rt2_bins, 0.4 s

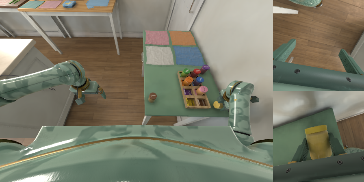R 303 -555 865, -4 -35 -94, -99 12 0, 48. L 321 242 964, 0 0 -100, -1 100 0, 110. Base. Head 0 62. Camera 106 0 1434, 47 0 -88, 0 -100 0

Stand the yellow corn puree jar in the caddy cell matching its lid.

0 128 128 162 128 128 128 166 128 128 128 128 128 128 0 128 128 128 128 128
